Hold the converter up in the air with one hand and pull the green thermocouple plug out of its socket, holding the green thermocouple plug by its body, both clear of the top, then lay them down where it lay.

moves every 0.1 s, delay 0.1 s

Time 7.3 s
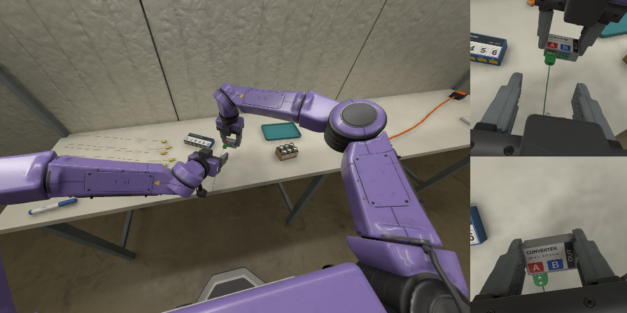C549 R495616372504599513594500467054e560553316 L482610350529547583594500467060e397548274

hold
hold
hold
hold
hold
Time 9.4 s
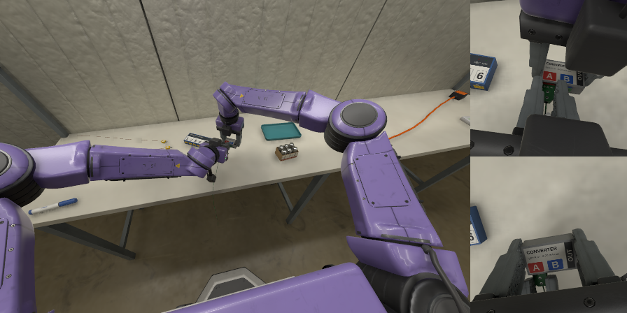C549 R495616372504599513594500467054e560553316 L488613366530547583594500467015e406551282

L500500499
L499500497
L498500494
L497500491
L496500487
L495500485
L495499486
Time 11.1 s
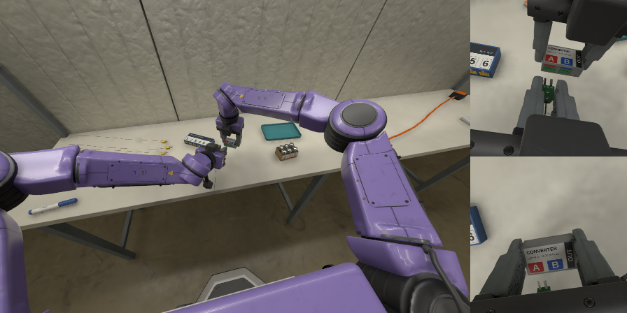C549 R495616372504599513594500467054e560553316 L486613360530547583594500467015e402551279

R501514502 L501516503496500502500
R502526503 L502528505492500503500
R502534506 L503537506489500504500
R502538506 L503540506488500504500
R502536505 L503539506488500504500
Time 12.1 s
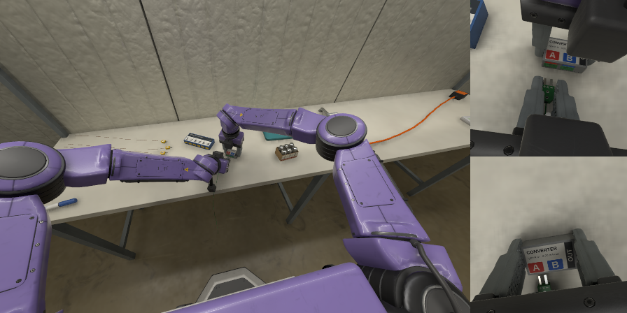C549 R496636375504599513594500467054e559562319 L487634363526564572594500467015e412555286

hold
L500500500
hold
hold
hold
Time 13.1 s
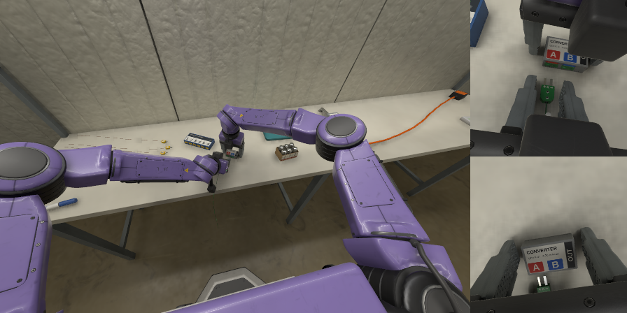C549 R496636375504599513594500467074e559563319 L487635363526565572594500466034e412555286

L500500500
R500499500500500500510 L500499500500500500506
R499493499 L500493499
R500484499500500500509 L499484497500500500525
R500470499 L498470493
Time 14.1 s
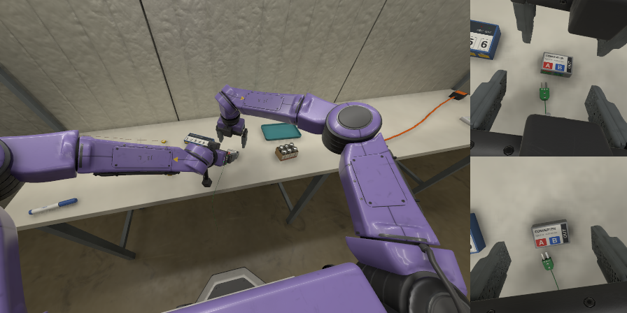C548 R495617375504599513594501467093e560555317 L485616358525564572594501466094e409542279

R500483499 L498483494
R500493500
hold
hold
hold
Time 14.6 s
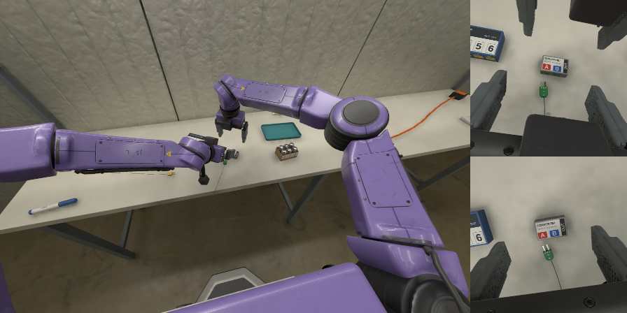C549 R495611374504599513594501467093e559551316 L485610356525565572594500466094e408536275

hold
hold
hold
hold
hold
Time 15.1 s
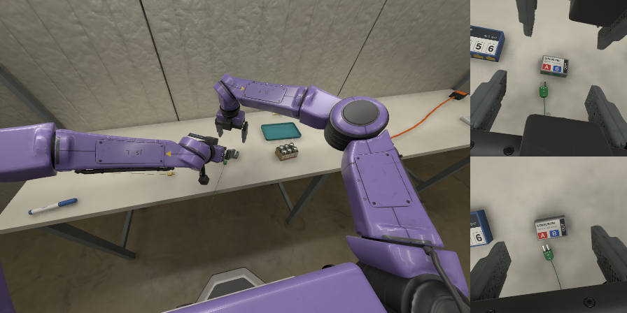C549 R495611374504599513594500467093e559551316 L485610356525565572594500466094e408536275

hold
hold
hold
hold
hold
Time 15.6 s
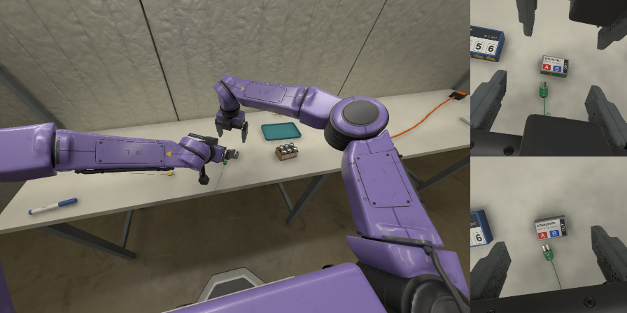C549 R495611374504599513594500467093e559551316 L485610356525565572594500466094e408536275

done
